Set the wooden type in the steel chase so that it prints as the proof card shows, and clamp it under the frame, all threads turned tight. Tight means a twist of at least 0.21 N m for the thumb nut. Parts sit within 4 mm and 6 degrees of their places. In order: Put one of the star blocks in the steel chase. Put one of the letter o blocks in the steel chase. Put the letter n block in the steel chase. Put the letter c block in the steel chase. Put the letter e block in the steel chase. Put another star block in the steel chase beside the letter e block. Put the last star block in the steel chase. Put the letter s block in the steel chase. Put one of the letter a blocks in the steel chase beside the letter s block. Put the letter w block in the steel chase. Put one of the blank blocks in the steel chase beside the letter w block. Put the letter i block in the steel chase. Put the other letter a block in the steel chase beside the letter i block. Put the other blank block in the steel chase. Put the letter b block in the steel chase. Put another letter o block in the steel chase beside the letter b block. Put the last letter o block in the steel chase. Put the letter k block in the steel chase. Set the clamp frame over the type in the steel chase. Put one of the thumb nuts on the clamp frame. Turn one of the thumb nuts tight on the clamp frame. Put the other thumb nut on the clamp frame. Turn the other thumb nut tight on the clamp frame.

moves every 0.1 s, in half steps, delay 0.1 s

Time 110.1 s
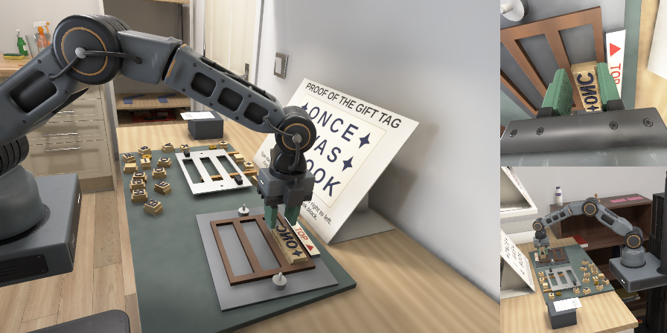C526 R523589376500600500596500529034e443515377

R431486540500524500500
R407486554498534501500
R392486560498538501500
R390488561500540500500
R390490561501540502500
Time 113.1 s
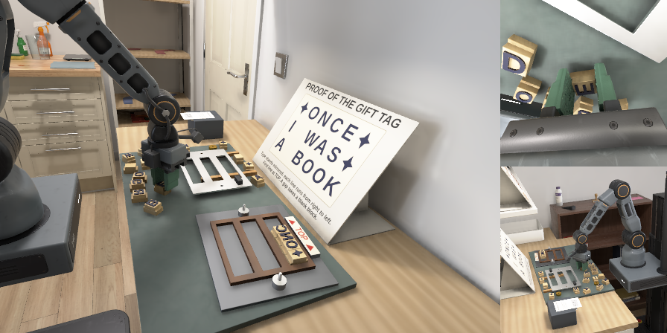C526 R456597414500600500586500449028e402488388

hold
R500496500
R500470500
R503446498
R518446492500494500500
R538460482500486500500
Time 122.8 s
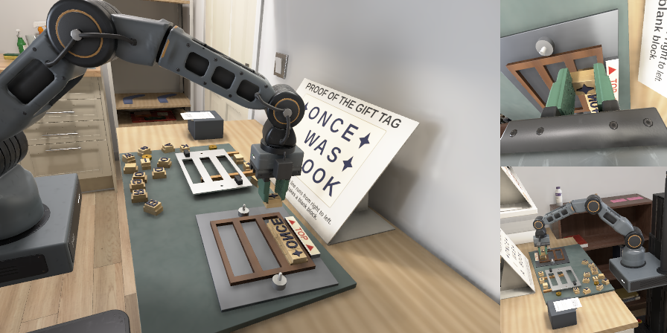C526 R520584387500600500595500530027e439510382

R500516500
hold
hold
hold
R501508502
R502516503
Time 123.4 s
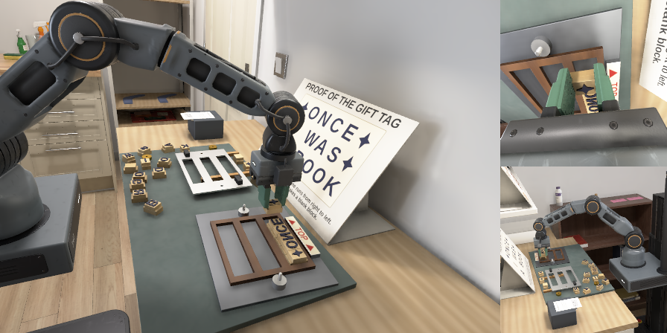C526 R520587387500600500595500531027e440511382

R501522502
R500522500
R501522497
R501520497
R501516497
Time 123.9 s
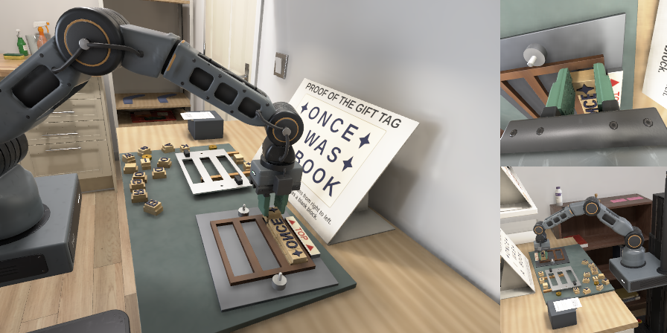C526 R520592387500600500595500531027e441512382

R499514498497500499510
R500508500498500501507
R500502500500500500500
R500500500
hold
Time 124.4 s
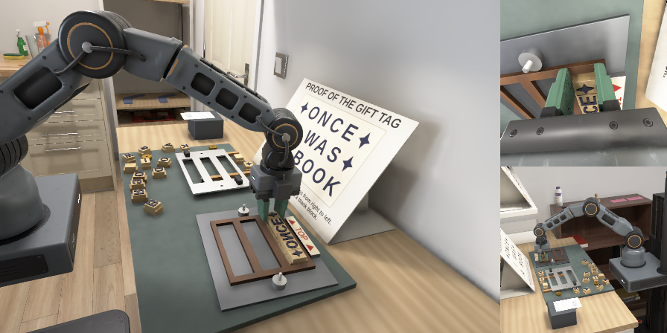C526 R520595387500600499595500530036e442513382

hold
R500496500
R500478500
R499460503500502500500
R497464518500514500500
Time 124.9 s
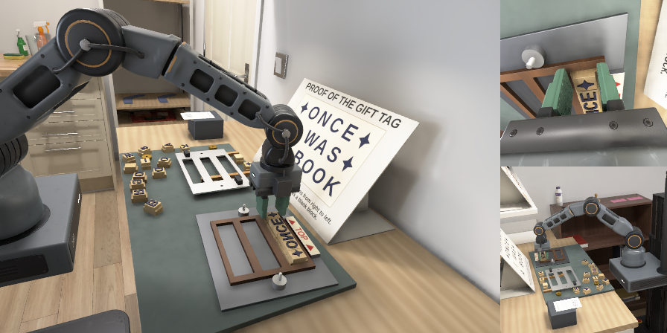C526 R520592387501600499595500530034e441512383

R492478542500532500500
R487486577500558500500
R481486603500580500500
R478488617500590500500
R479490619500592500500
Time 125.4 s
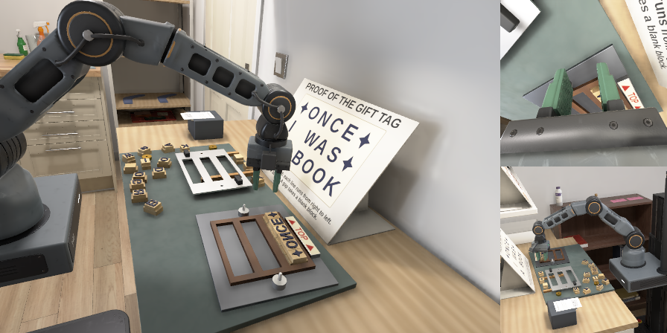C526 R516586409500600499596499473034e438510392

R477492620501594502500
R477494620503594501500
R478498617502592499500
R478502610500586500500
R483504586500568500500
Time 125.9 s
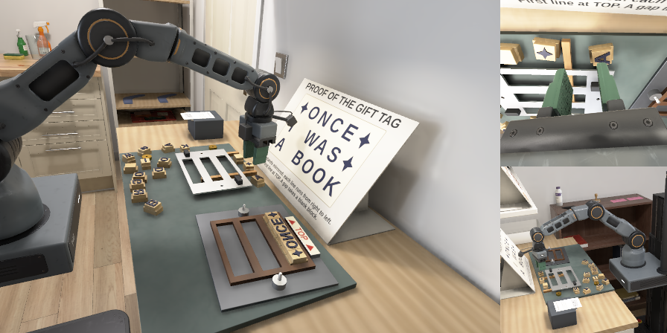C526 R510584440500600499543500410034e436514405

R489508557502546499500
R494514526502522499500
R500520507
R502516499
hold
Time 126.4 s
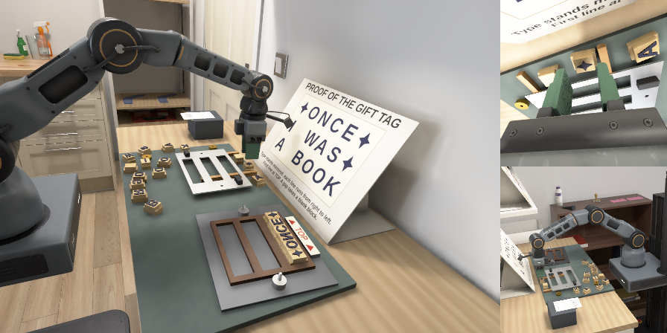C526 R508588448500600500524500403034e437517409

hold
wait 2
R499512498500496500500
R497524499500492500500
R499530498
R500530500
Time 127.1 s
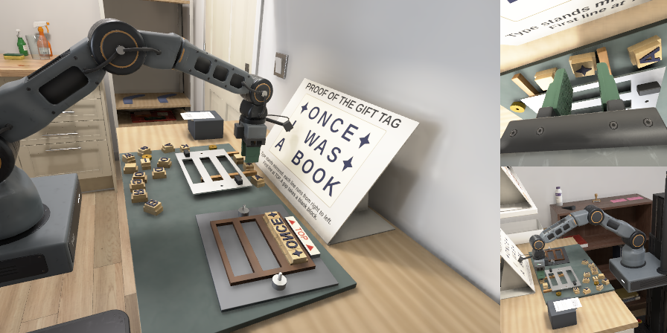C526 R508592448500600500527500404034e438518409

R499524498
R500516500500500500484
hold
R500502500
hold
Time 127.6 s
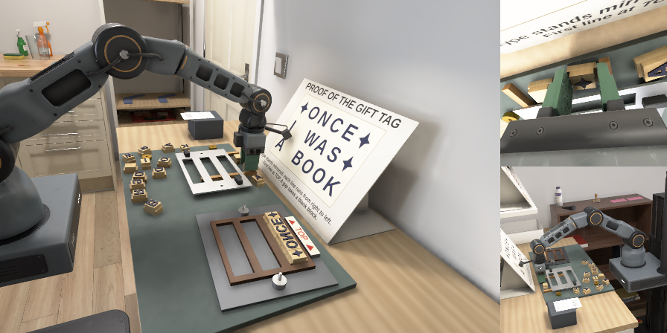C526 R508596448500600500527500404034e438519410

hold
hold
R500496500
R500472500
R501446497500498500500
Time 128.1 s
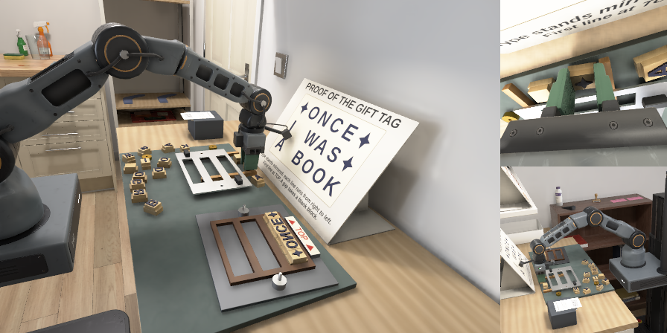C526 R508595448500600500527500404027e438518410

R501444478500484500500
R501458453501468502500
R500478417501446502500
R499492387500424500500
R500496373500414500500
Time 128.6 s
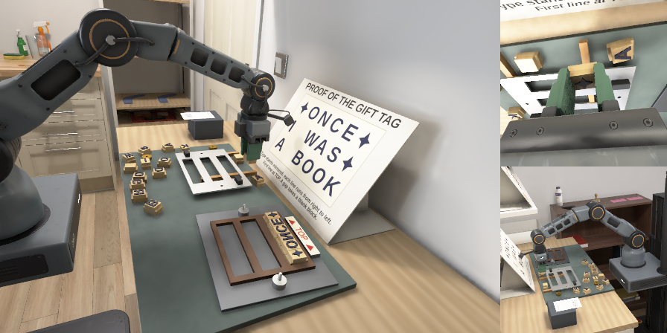C526 R508585434500600500556501417027e434509400

R500494368498410501500
R500492368498408501500
R500492368499410498500
R501494370499412498500
R501498377498414501500
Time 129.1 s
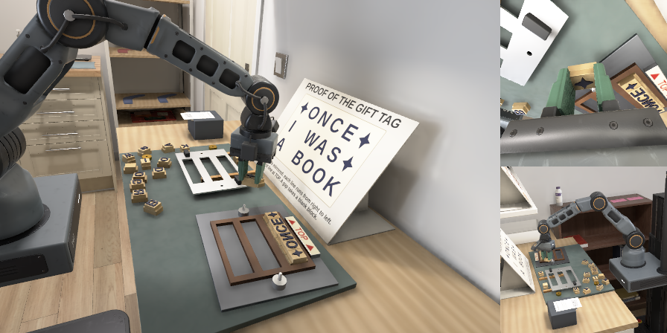C526 R508583403500600500598500478027e431503388

R502502404498432501500
R501504437500456500500
R499512470499478498500
R499520491
R500516500
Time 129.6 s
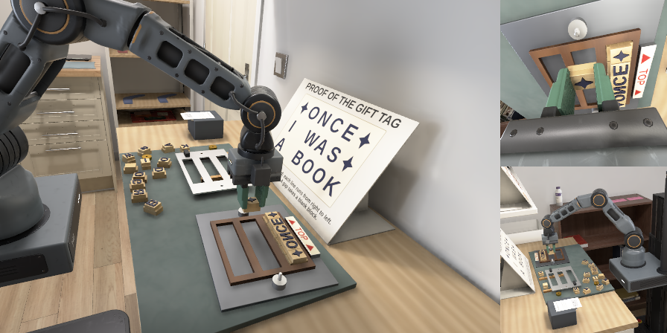C526 R508584381500600500595500530027e431502380

hold
R500500500
hold
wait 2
R501510502
R501518502
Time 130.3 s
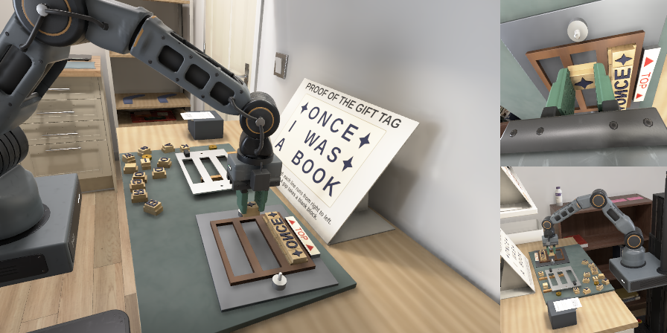C526 R508587381501600499595500530027e431502380

R501524502
R500522500
R500520500
R500518500
R500518500
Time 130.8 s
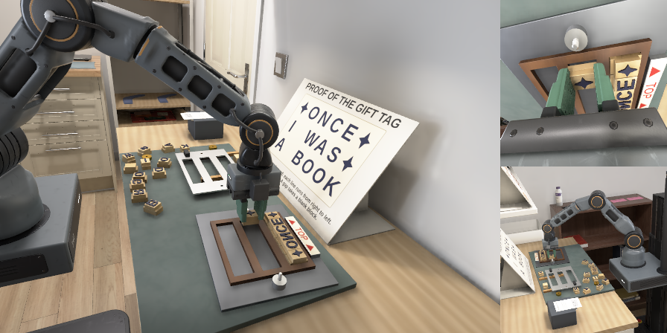C526 R508592381500600499595500530027e433504380

R500516500500500500510
R500508500500500500507
hold
hold
hold
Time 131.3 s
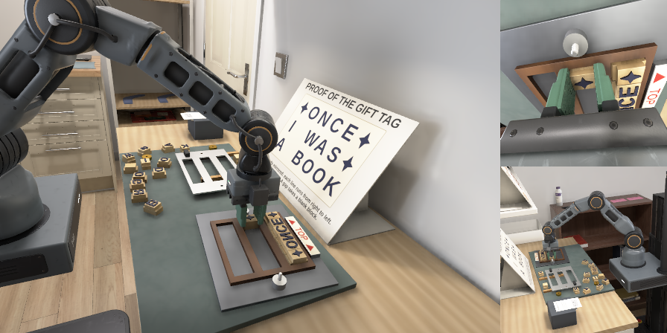C526 R508595381500600499595500530034e434505380

hold
R500496500
R500476500
R497458502500502500500
R484464516500512500500
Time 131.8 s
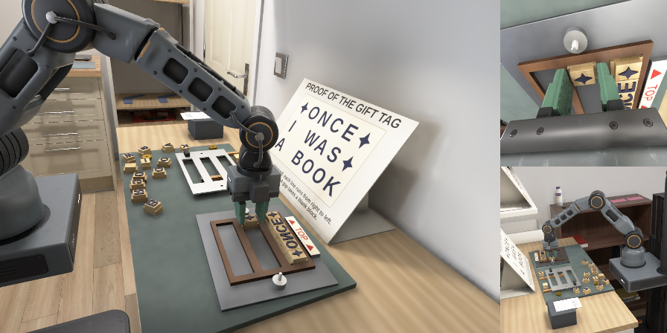C526 R508592381501600499595500530034e433504380

R465482536500528500500
R439490563499550503500
R416488586501570502500
R404488597500578500500
R399490600500582500500
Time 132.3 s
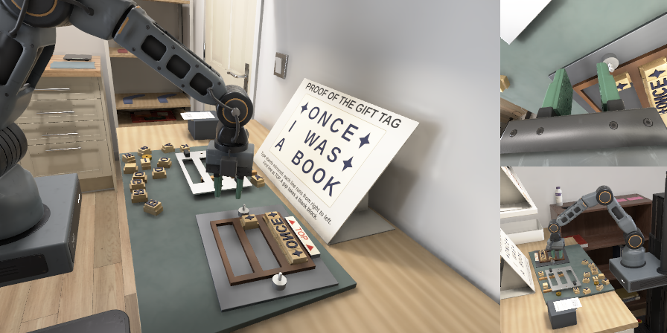C526 R490586399500600499598500480034e419494386

R400492599501582502500
R400492599501582502500
R400494602501582502500
R401494601500582500500
R401496601500582500500
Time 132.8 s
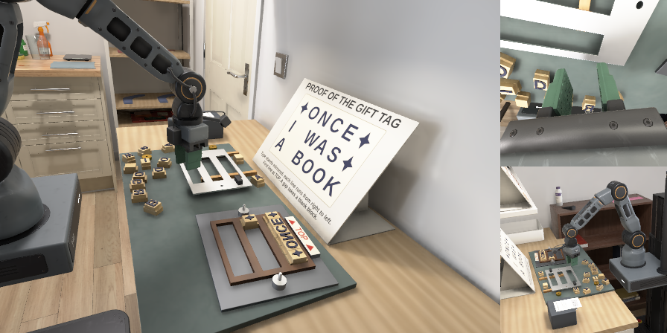C526 R464585426500600499556499417034e403488391

R399498600501582502500
R399498600501582502500
R400498602501582502500
R401500601503582501500
R407502595503578501500
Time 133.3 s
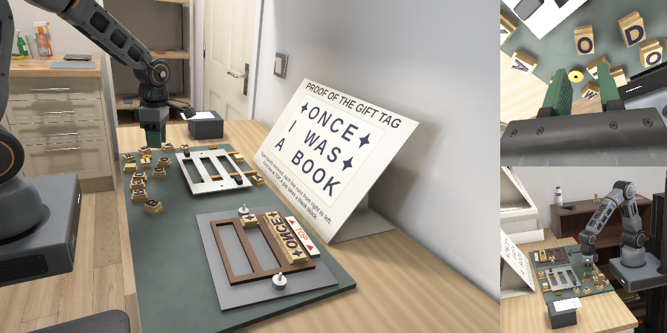C526 R437584453500600500483500401034e395488397

R429504573501558502500
R452508549501538502500
R477516525501520502500
R493520508
R500516500
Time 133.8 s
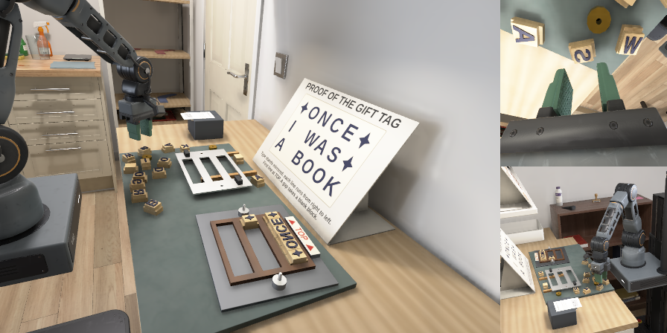C526 R425587464500600500452500412034e394489402

R500506500
hold
hold
R502514499
R502526499
R502532499
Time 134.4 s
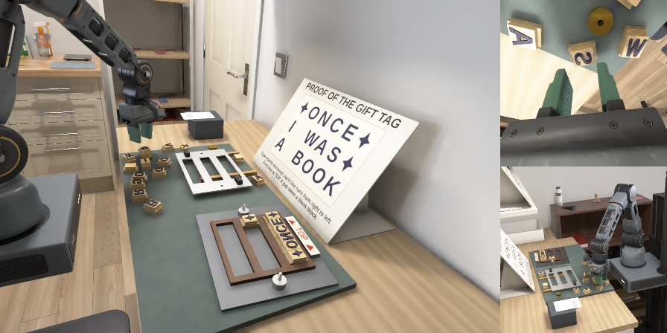C526 R426590464499600500453500412034e395490405

R501532497
R499524498
R500516500499500498484
hold
R500502500
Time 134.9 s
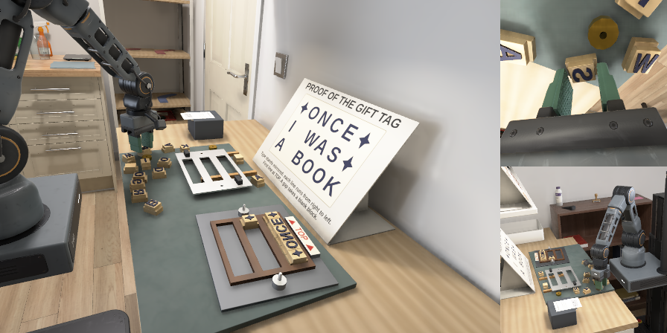C526 R426596464500600499453500412034e396492408

hold
hold
hold
R500496500
R500470500
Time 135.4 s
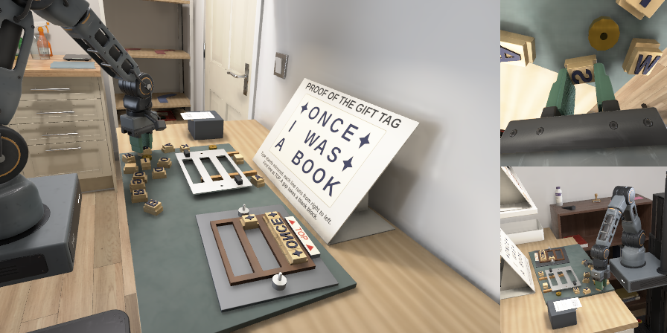C526 R426596464500600500453500412027e396492408

R503446498502498499500
R516444484500488500500
R531460466500474500500
R557478439501456502500
R578492415500440500500
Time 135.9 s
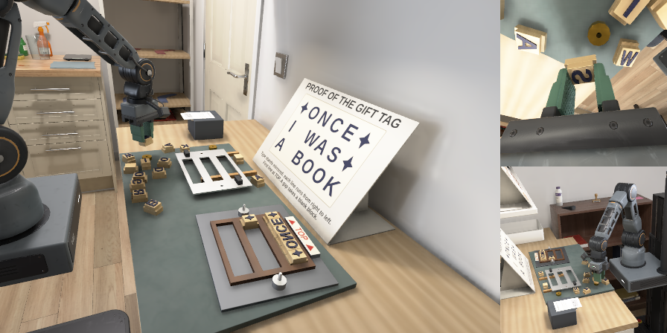C526 R429586461500600500461500408027e394489400

R588500405498430501500
R590502404497428499500
R591500401499428498500
R591498401499428498500
R592498403499428498500
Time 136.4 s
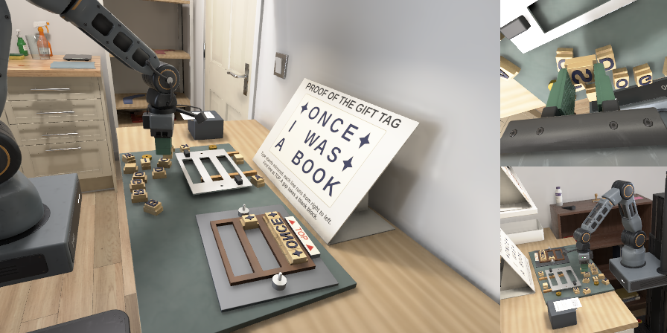C526 R454585433499600501529501404027e399487391

R592496400499426498500
R592496400497426499500
R592496400497428499500
R593498402499428498500
R591498401499428498500
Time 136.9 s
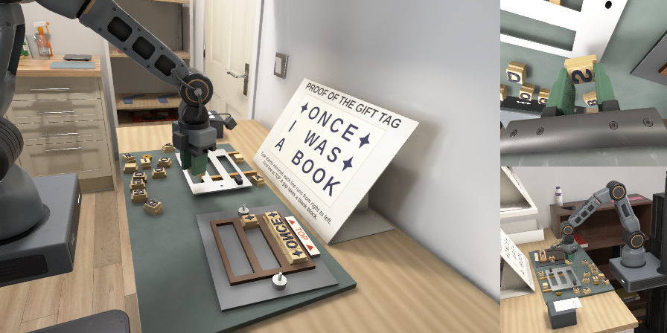C526 R479583407499600500583501444027e411491386

R591498401499428498500
R592500403499426498500
R592502403499428498500
R588502408499432498500
R567504429499448498500
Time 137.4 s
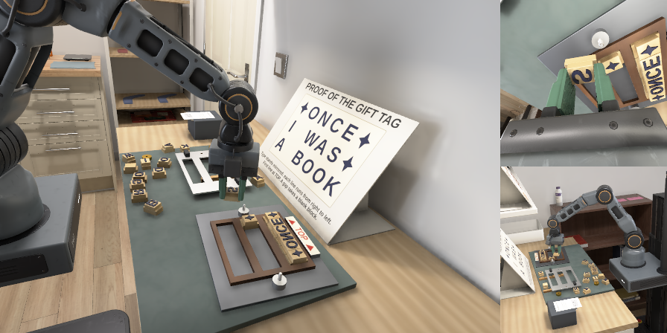C526 R503583380500600500600500508027e428500378

R545506453497466499500
R522514478497482499500
R508522493
R501516502
hold
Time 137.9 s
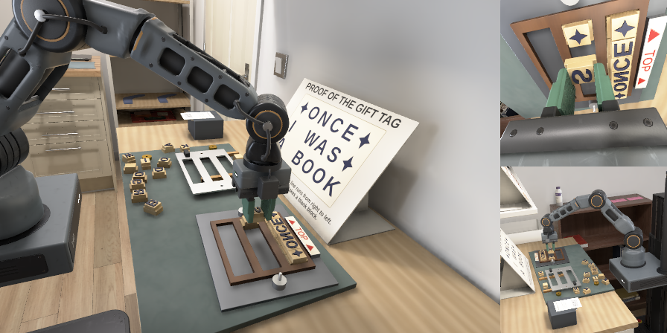C526 R511586372500600499595500530027e433504376

hold
hold
R500510500503500501500
R498518501
R499524503
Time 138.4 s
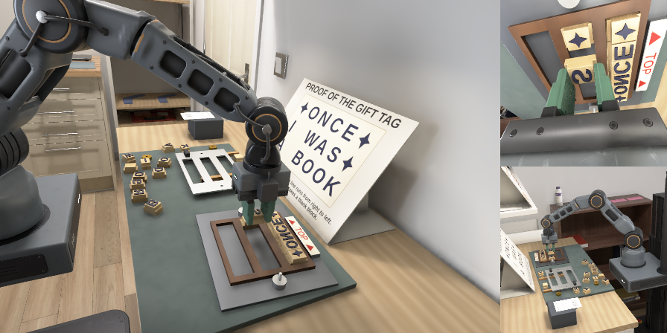C526 R511588372500600500595500530027e434505376

R499522503
R499520503
R499518503
R501518502
R500516500500500500510
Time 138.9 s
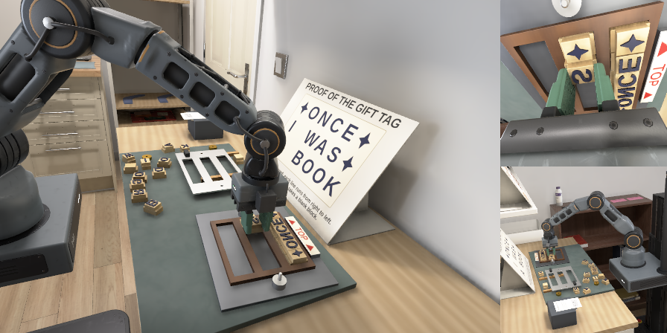C526 R511593373500600500595500530027e435506376

R500508500500500500507
hold
hold
R500496500
R500476500
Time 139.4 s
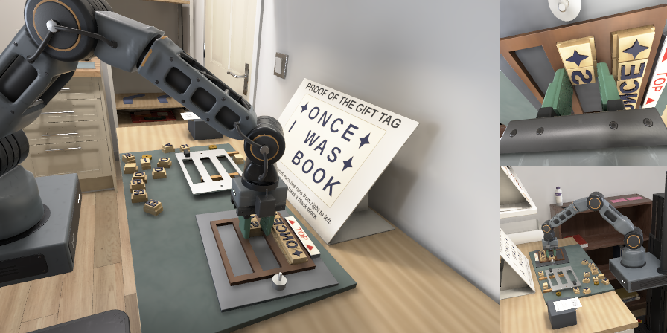C526 R511595373500600500595500530034e436507376

R499458503500502500500
R501464518500512500500
R504480539500526500500
R508488569500544500500
R509486596500562500500
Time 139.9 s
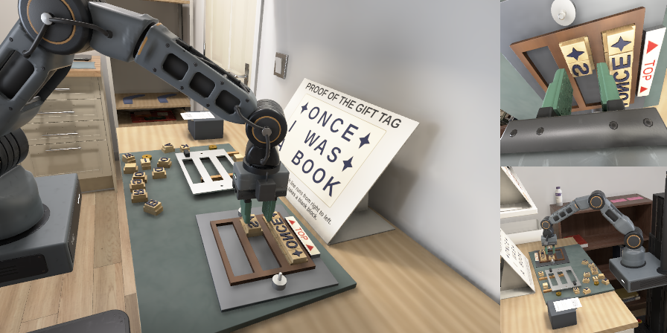C526 R511588379500600500599500517034e434505380

R510486610500570500500
R511490611500574500500
R511492611501574502500
R511494611501572502500
R510498610500572500500
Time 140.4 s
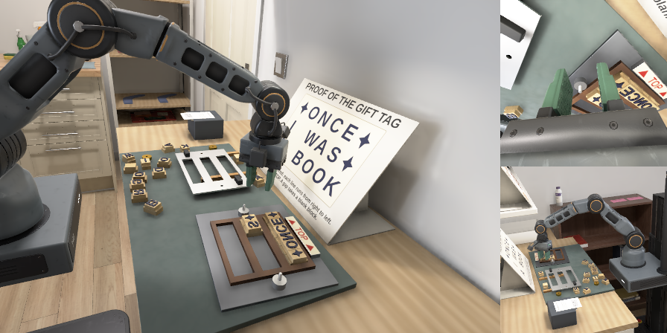C526 R514585405500600500591500459034e436508390

R509500603502568499500
R508502581502554499500
R505506553500536500500
R502516524500518500500
R501522506
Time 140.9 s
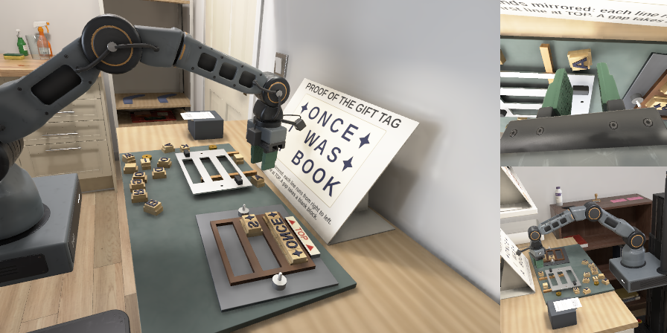C526 R516585429500600500557500418034e440515401

R500516500
hold
hold
hold
R500512500
